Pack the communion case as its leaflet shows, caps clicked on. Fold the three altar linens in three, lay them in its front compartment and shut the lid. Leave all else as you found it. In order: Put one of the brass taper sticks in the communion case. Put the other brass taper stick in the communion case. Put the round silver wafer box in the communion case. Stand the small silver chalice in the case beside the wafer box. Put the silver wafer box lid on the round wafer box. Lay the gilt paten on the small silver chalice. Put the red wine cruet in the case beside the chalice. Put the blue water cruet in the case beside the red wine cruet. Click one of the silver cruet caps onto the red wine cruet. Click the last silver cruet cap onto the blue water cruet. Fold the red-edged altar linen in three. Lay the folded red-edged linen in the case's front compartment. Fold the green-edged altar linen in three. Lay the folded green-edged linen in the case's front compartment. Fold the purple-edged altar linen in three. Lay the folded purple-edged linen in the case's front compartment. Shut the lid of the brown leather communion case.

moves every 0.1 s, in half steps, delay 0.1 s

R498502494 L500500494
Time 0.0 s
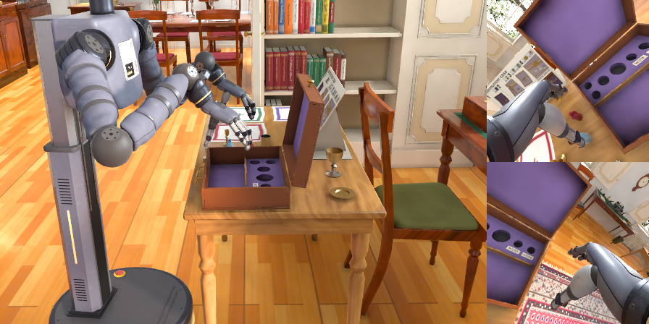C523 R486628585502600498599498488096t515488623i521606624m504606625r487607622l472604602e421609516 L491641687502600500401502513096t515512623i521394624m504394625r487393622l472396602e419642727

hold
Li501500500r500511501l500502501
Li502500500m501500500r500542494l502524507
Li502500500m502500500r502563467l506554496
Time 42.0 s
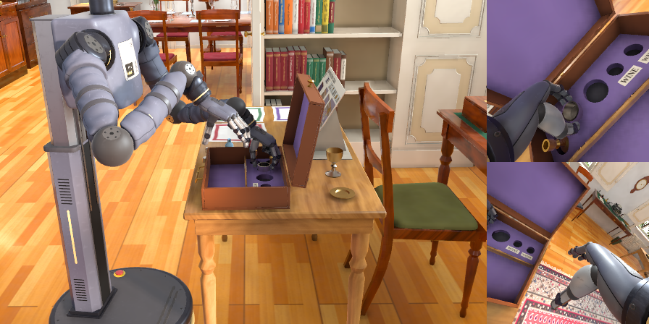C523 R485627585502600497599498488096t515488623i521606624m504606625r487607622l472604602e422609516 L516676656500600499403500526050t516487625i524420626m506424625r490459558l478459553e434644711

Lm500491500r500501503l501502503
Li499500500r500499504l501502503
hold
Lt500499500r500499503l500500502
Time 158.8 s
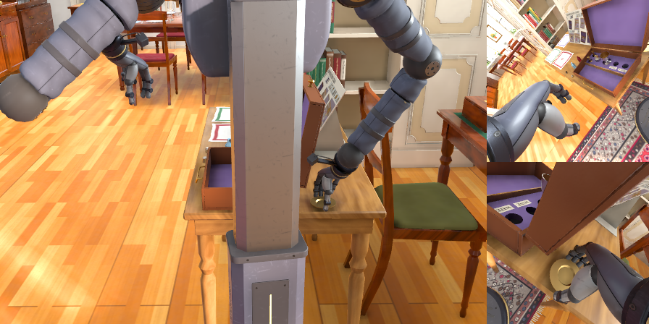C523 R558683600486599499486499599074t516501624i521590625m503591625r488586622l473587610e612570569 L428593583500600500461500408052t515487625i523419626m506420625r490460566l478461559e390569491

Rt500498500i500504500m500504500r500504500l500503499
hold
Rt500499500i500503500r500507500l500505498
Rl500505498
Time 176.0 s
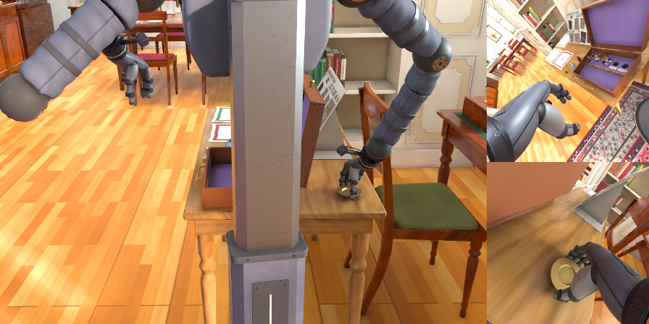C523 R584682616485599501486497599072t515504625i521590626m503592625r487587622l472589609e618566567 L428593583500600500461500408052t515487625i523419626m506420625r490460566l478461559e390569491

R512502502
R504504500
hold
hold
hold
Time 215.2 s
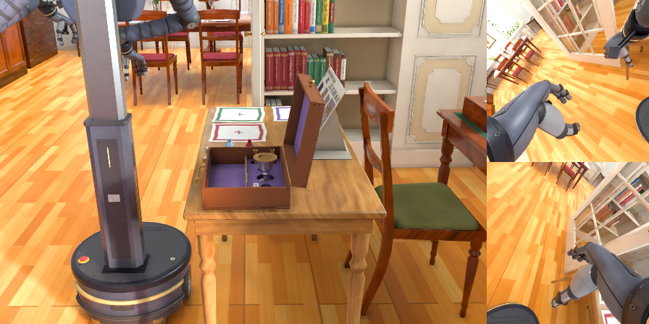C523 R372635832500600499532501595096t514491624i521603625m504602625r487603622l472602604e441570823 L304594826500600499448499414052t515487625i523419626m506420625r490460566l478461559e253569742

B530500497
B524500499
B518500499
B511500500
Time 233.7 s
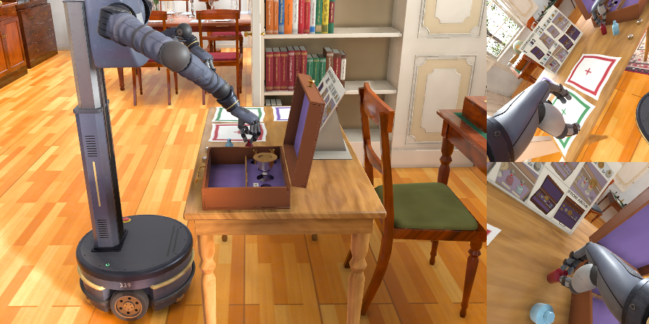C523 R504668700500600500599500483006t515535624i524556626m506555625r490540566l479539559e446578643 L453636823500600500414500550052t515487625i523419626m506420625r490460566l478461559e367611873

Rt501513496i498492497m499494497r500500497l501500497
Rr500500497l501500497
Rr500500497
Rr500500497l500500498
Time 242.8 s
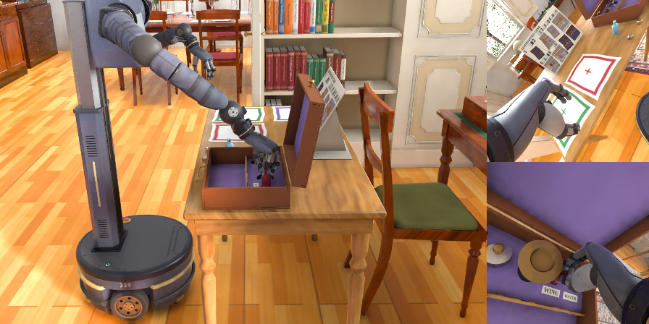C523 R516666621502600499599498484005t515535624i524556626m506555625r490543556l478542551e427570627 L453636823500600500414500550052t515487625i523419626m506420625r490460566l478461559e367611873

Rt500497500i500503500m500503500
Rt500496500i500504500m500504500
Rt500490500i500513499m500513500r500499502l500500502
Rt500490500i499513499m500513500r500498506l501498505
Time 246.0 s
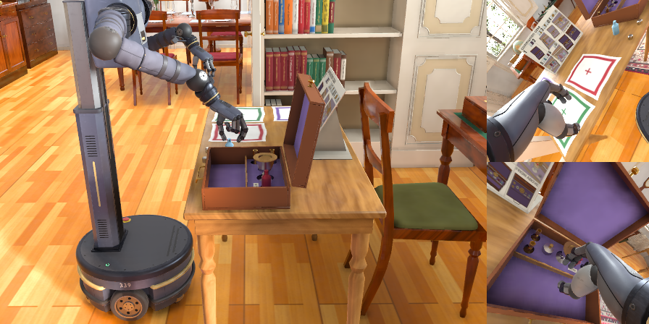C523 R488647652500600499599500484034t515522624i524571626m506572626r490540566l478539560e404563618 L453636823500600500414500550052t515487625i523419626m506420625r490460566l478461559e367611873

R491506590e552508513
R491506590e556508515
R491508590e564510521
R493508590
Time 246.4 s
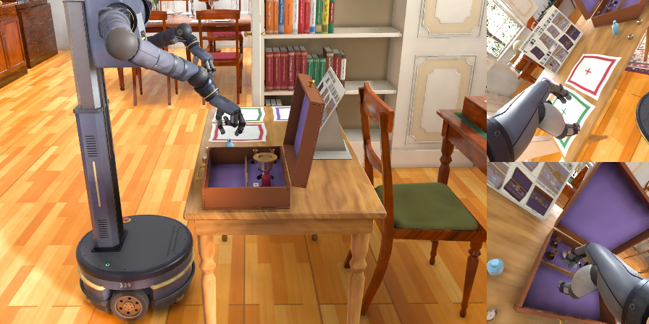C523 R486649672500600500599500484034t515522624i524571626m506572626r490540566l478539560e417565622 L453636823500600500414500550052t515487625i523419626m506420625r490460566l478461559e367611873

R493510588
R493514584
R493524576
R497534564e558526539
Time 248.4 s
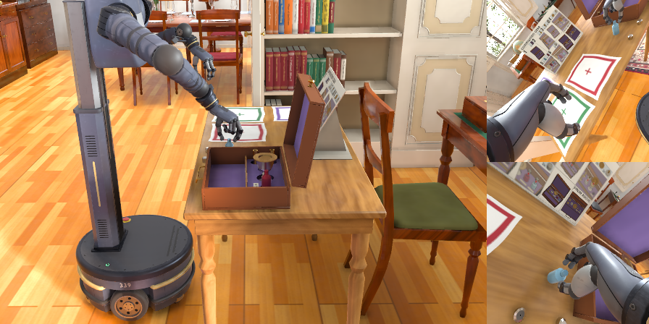C523 R484668703499600499599500484034t515522624i524571626m506572626r490540566l478539560e441580639 L453636823500600500414500550052t515487625i523419626m506420625r490460566l478461559e367611873

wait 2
Rt500505500i500494500m500494500
hold
Ri500494500m500494500
Rt500504500i500494500m500494500
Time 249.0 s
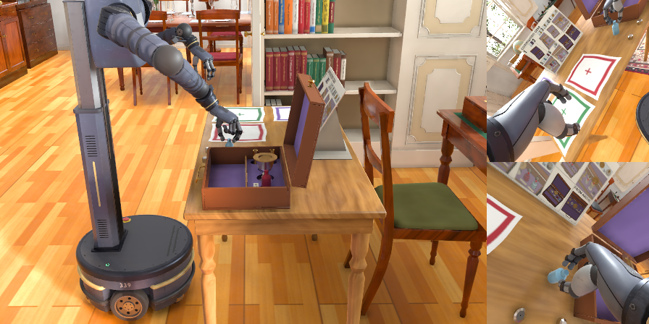C523 R484668703500600499599500484025t515526624i524566626m506566626r490540566l478539560e441580639 L453636823500600500414500550052t515487625i523419626m506420625r490460566l478461559e367611873

R500500500t500504500i500494500m500494500
Rt500504500i500494499m500494499
Rt500504500i500494499m500494499
Rt500504500i500495500m500494500
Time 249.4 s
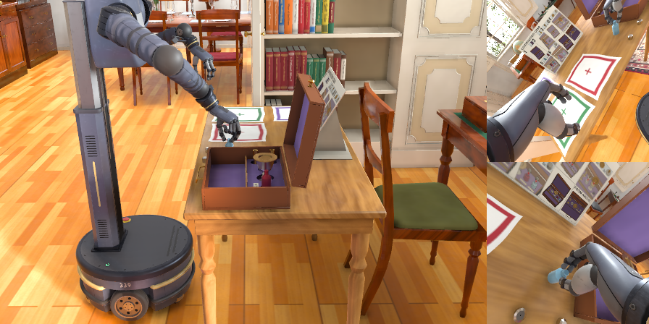C523 R484668703500600499599500484013t515530624i524559625m506559625r490540566l478539560e441580639 L453636823500600500414500550052t515487625i523419626m506420625r490460566l478461559e367611873

Rt500504500m500495500
Rt500502500i499496500m500500499
Ri499499500m500498499
Rt500508498i499497499m500495498r500500499l501500499
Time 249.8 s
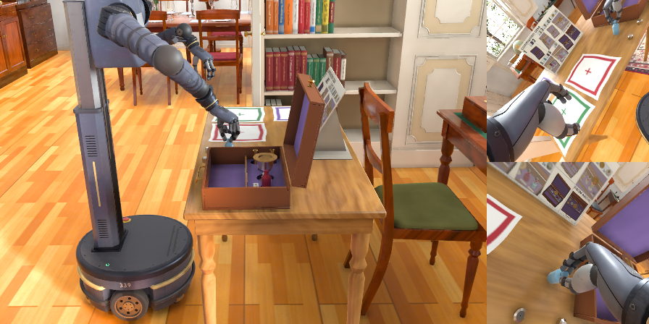C523 R484668703500600499599500484008t515532625i524554626m506556625r490540566l478539560e441580639 L453636823500600500414500550052t515487625i523419626m506420625r490460566l478461559e367611873

Rt501513496i499495498m499493498r500500497l501500497
hold
Rt501513496i499494498m499493497r500500497l501500497
Rt500512497r500500497
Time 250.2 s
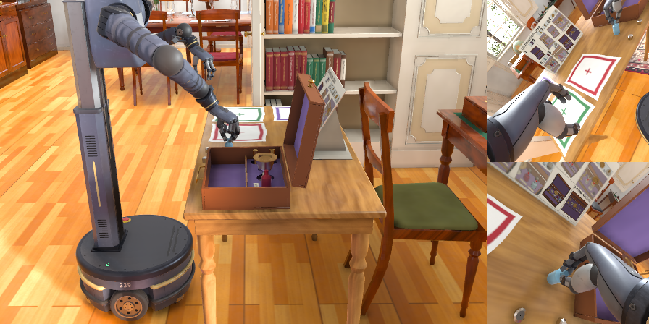C523 R484668703499600499599500484004t516535624i524554625m506555626r490540563l479539557e441580639 L453636823500600500414500550052t515487625i523419626m506420625r490460566l478461559e367611873

Rl500500498
Rr500500497l500500498
hold
Rt500511496r500501497l500501498
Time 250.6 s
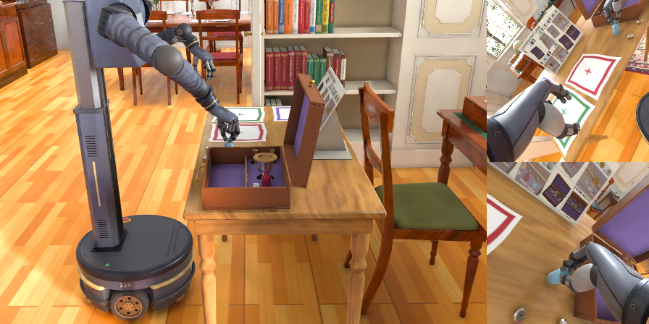C523 R484668703500600499599500484004t516535625i524553625m506555626r490540560l479540554e441580639 L453636823500600500414500550052t515487625i523419626m506420625r490460566l478461559e367611873

hold
hold
R500494500r499501499l500501498
R500486500
R500474500t499510497i498495498r500501499e500482494
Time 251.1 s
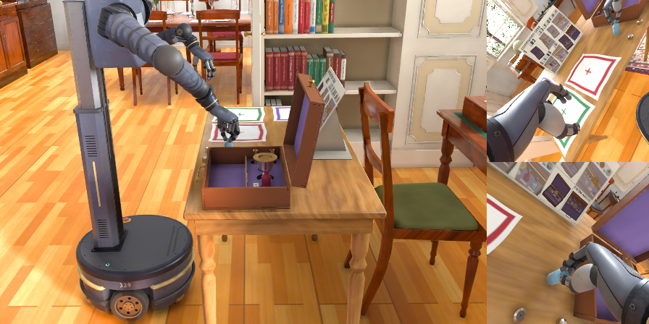C523 R484667703499600500599500484004t516535624i524553625m505555626r490541557l478541552e441580639 L453636823500600500414500550052t515487625i523419626m506420625r490460566l478461559e367611873

R500462500r500502499e500474492
R500446500e496470488
R500434500i499496498e492466484
R500428496e488464482
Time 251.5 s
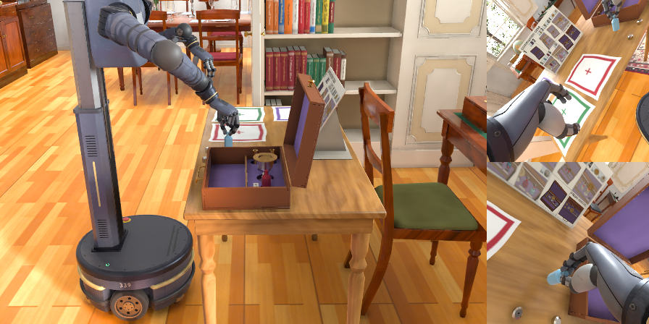C523 R484658703500600500599500484004t515535624i523553625m505555625r490543556l478541551e440573636 L453636823500600500414500550052t515487625i523419626m506420625r490460566l478461559e367611873

R500430490t499512496i499494498e482464478
R500444472t499513496m500492497e468468470
R501462452t499514495m500492496e454472465
R501480434e440480461
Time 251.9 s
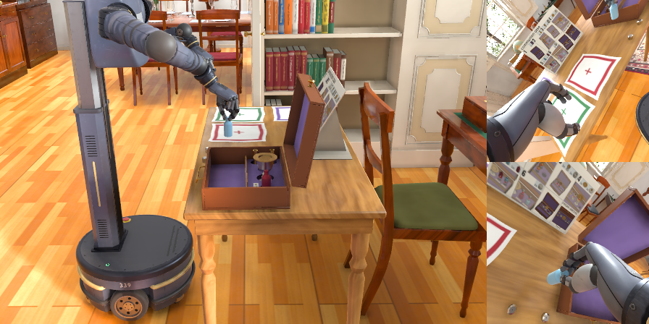C523 R484644699500600499599500484004t515535624i524553625m506555626r490543556l478541551e433566630 L453636823500600500414500550052t515487625i523419626m506420625r490460566l478461559e367611873

R501490422e429482459
R499496418
R501494418
R501496418
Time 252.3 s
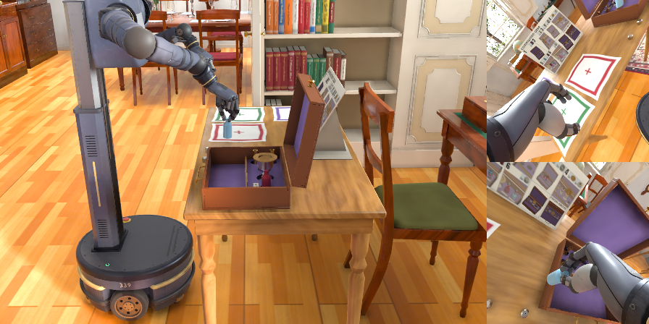C523 R484642682500600500599500484004t515535624i524553625m506555626r490543556l478541551e417563622 L453636823500600500414500550052t515487625i523419626m506420625r490460566l478461559e367611873

R503496418
R507496418
R511496418500500498500
R515498420
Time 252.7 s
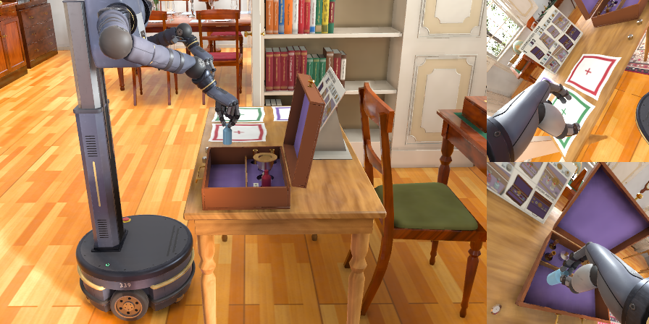C523 R485641664500600500599500484004t515535624i524553625m506555626r490543556l478541551e403562618 L453636823500600500414500550052t515487625i523419626m506420625r490460566l478461559e367611873

R515500420
R515500420
R515500420500502498500
R515498420
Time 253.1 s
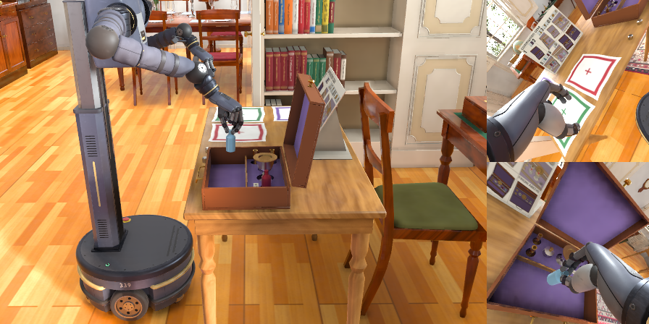C523 R489641646500600500599500484004t515535624i524553625m506555626r490543556l478541551e397562617 L453636823500600500414500550052t515487625i523419626m506420625r490460566l478461559e367611873

R515498420498500498500
R515498420
R515500420500500498500
R519500422
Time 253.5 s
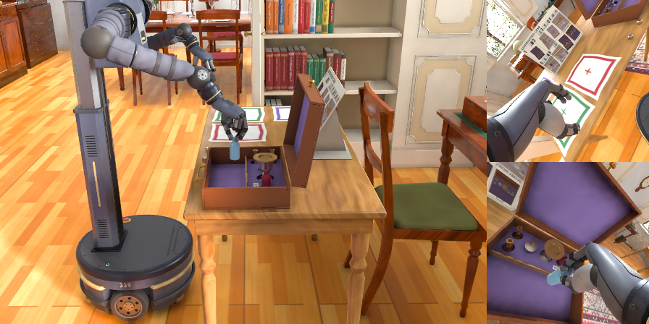C523 R492641628502600499599498484004t515535624i524553625m506555626r490543556l478541551e395562617 L453636823500600500414500550052t515487625i523419626m506420625r490460566l478461559e367611873

R523500426
R535502438t498513496i498494497
R551504451e554498507
R566504465e572496513 Le498496500
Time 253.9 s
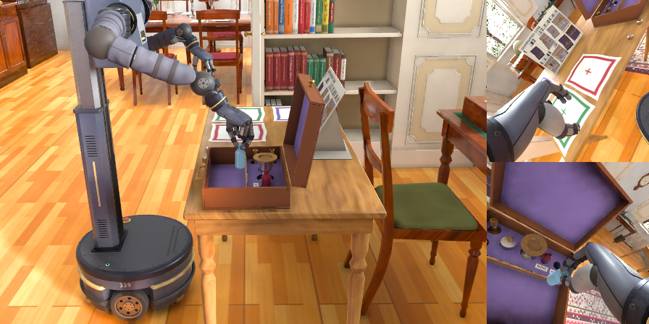C523 R498642613502600500599498484004t515535624i523553625m506555626r490543556l478541551e402562618 L453636823500600500414500550052t515487625i523419626m506420625r490460566l478461559e367611873

R572508473e582500517
R566518477
R552530483
R528548490
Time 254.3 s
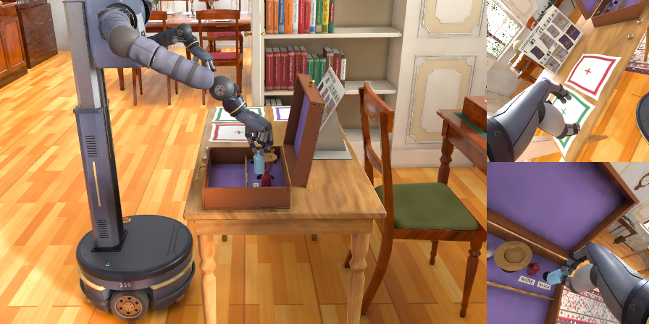C523 R513645607502600500599498484004t514535624i523553625m506555626r490543556l478541551e419564622 L453636823500600500414500550052t515487625i523419626m506420625r490460566l478461559e367611873

R512556494
R502552498
R500542500
R500530500
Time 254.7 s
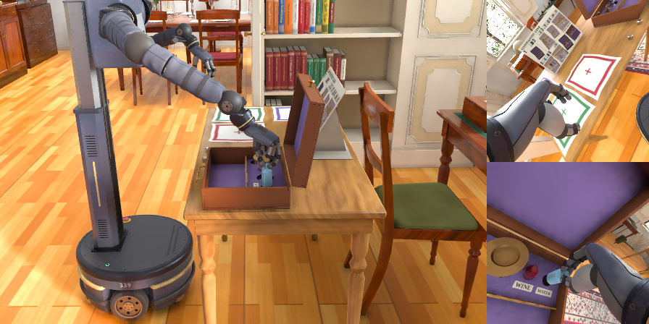C523 R516656606502600500599498484004t514535624i523553625m506555626r490543556l478541551e424570625 L453636823500600500414500550052t515487625i523419626m506420625r490460566l478461559e367611873

R500518500
hold
hold
hold
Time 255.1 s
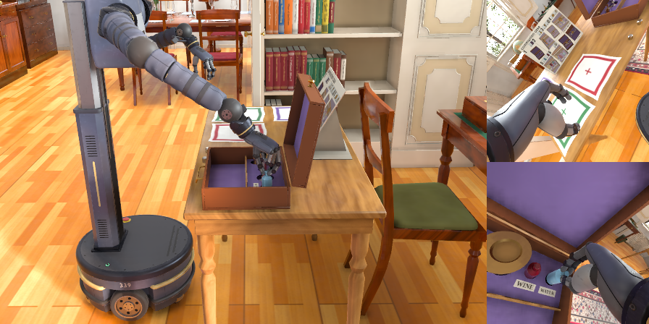C523 R516659606502600499599498484004t514535624i523553625m506555626r490543556l478541551e425571626 L453636823500600500414500550052t515487625i523419626m506420625r490460566l478461559e367611873

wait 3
R500502500
R498504500
R498506500
R500506500i499495498
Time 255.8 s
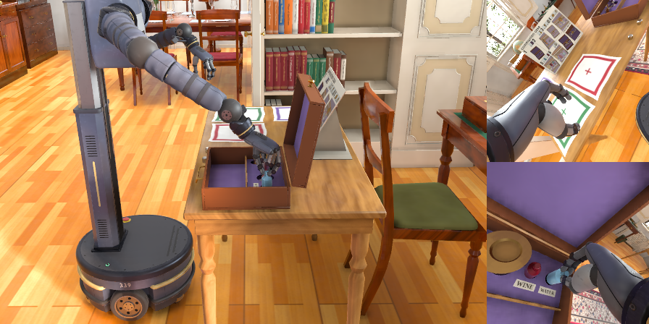C523 R516660606502600499599498484004t514535624i523553625m506555626r490543556l478541551e425572626 L453636823500600500414500550052t515487625i523419626m506420625r490460566l478461559e367611873

R500508502
R500510502
R500512500
R500512500
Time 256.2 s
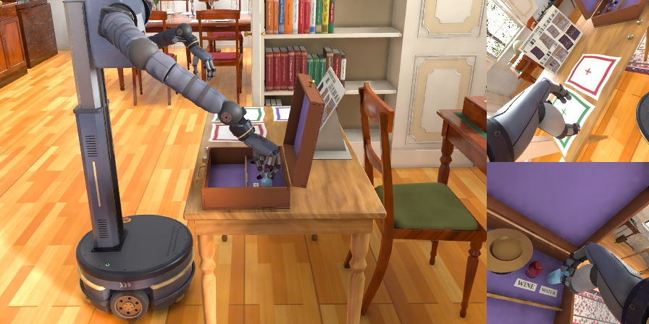C523 R516662606502600499599498484004t514535624i523553625m506555626r490543556l478541551e426573627 L453636823500600500414500550052t515487625i523419626m506420625r490460566l478461559e367611873

R498510500
R500510500
R500510500
R500508500
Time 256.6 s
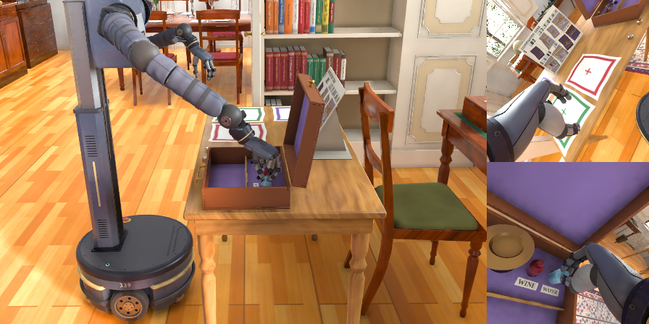C523 R516665606502600499599498484004t514535624i523553625m506555626r490543556l478541551e426575627 L453636823500600500414500550052t515487625i523419626m506420625r490460566l478461559e367611873

R500506498
R500504500
hold
hold
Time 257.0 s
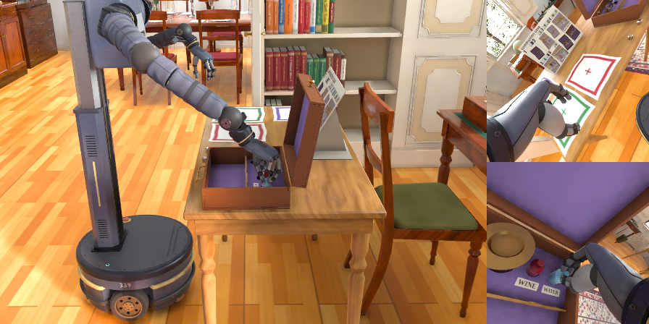C523 R516666606502600499599498483004t514535624i523553625m506555625r490543556l478541551e426576628 L453636823500600500414500550052t515487625i523419626m506420625r490460566l478461559e367611873

hold
Rt499508498i500497499m500495498
Rt500501500i500499500m500499500
Rt500499500i500501500m500501500
Rt500498500i500503500m500503500
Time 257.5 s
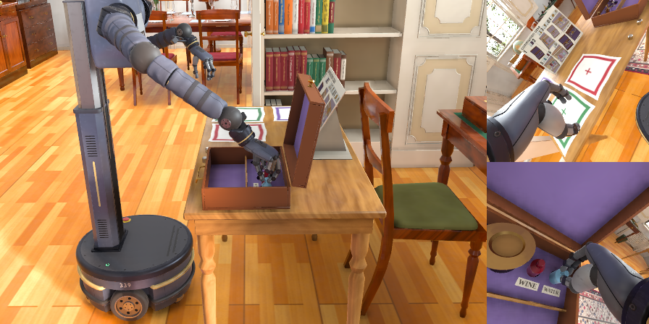C523 R516666606502600499599498484005t515534625i524554625m506555626r490543556l478541551e426576628 L453636823500600500414500550052t515487625i523419626m506420625r490460566l478461559e367611873

Rt500497500i500504500m500504500
Rt500493500i501509500m500509500r500499502l500499501
Rt500489500i500515500m500514500r500497503l500499503
Rt500492500r500498506l501498506
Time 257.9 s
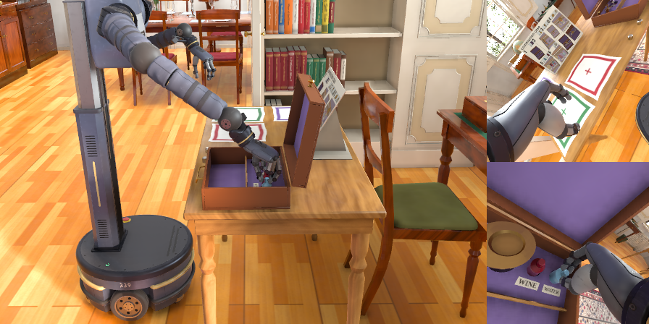C523 R516666606502600499599498484018t514528625i524561625m506562626r490542557l478541551e426576628 L453636823500600500414500550052t515487625i523419626m506420625r490460566l478461559e367611873

Rr500499505
Rl500500503
Rr500500502l500500503
Rr500500502l500500502
